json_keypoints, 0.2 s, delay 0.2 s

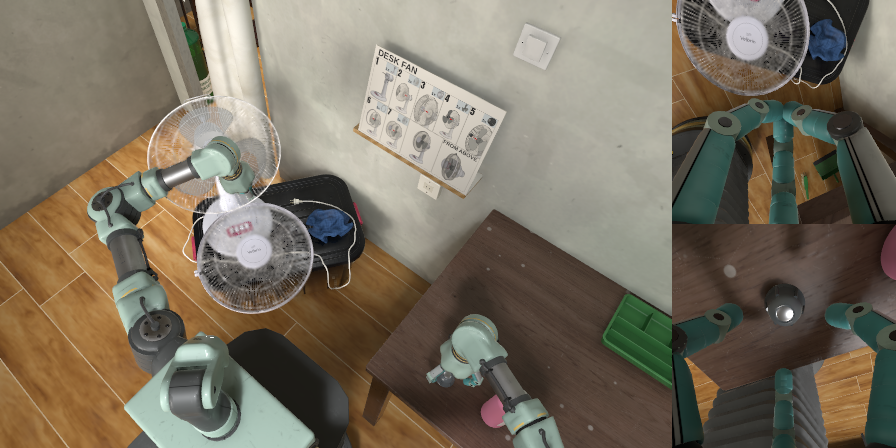R 460 -254 798, -1 0 -100, -82 -57 1, 76, tips 0 -46 146, 40 23 146, -40 23 146. L 488 467 901, 28 12 -95, 93 20 30, 0, tips 0 7 146, 7 -4 147, -7 -4 147. Base. Camera 38 -229 1949, 42 34 -84, 63 -77 0
{"right": {"points": [460.6, -254.2, 917.6, 499.2, -227.0, 797.3, 419.9, -281.6, 798.0], "thumb": [0.0, -46.1, 146.3], "index": [40.0, 23.2, 146.4], "middle": [-40.1, 22.7, 146.4]}, "left": {"points": [454.9, 452.7, 1015.7, 497.6, 469.5, 904.3, 478.9, 465.4, 898.4], "thumb": [0.0, 6.6, 146.3], "index": [7.2, -4.2, 146.5], "middle": [-6.5, -4.4, 147.1]}, "base": [0.0, 0.0, 0.000]}

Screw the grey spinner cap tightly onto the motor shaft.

{"right": {"points": [461.2, -256.5, 860.1, 500.2, -229.1, 739.8, 420.7, -284.0, 740.3], "thumb": [0.0, -46.3, 146.3], "index": [40.2, 23.3, 146.4], "middle": [-40.4, 22.9, 146.5]}, "left": {"points": [455.1, 452.5, 1015.9, 497.6, 469.2, 904.5, 479.0, 465.1, 898.5], "thumb": [0.0, 3.5, 144.6], "index": [2.5, -1.8, 144.1], "middle": [-1.4, -2.3, 144.3]}, "base": [0.1, 0.1, 0.000]}
